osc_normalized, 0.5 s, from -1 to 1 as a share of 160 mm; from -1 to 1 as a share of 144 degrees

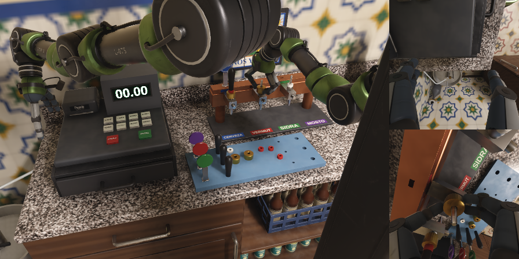R 681 -119 1077, -1 0 -100, -84 -55 1, 30, tips 0 -25 128, 12 23 130, -12 23 131. L 580 628 1149, 0 0 -100, -99 12 0, 126, tips 0 75 145, 12 -74 147, -12 -74 147. Base. Camera -289 327 1687, 79 -15 -60, -21 -98 -4

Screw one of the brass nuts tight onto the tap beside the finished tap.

[-0.001, 0.001, -0.004, 0.002, 0.001, 0.436, 0.51, 0.000, 0.000, 0.000, 0.000, 0.000, 0.000, 0.000, 0.000, 0.000, 0.002, -0.001, -0.001, 0.000, 0.000, 0.000, -1.00, 0.000, 0.000, 0.000, 0.000, 0.000, 0.000, 0.000, 0.000, 0.000, 0.000, 0.000, 0.000]
